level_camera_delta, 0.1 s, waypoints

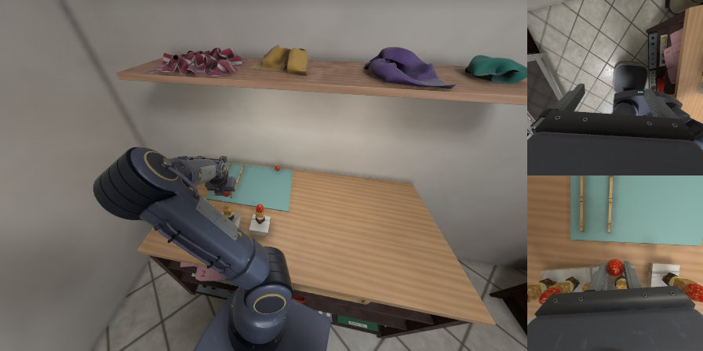R -169 600 524, 2 94 34, 100 0 -5, 31. L -466 292 -131, 0 100 0, 44 0 90, 110. Base. Head -64 43. Camera 1576, 0 69 73, 100 0 0

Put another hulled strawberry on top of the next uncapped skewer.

R438475449499503501499 L500500500500500500500 B500500500 E502500
